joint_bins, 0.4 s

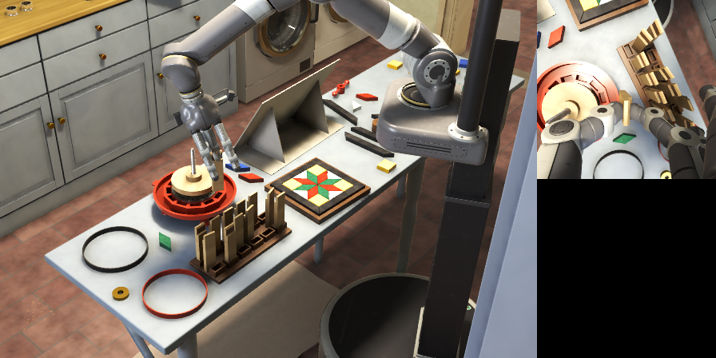R joints -24 46 2 79 -24 84 -123, 574 254 1041, -27 -8 -96, -56 83 8, 2, tips 0 -14 175, 30 97 176, 0 11 177, -30 97 175. Torso joints 875. Base. Camera -11 1821 2147, 22 -78 -58, -96 -27 1

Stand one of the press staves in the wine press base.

135 168 118 77 139 140 144 0 128 128 128 128 128 128 128 128 128 128 128 128 129 128 128 128
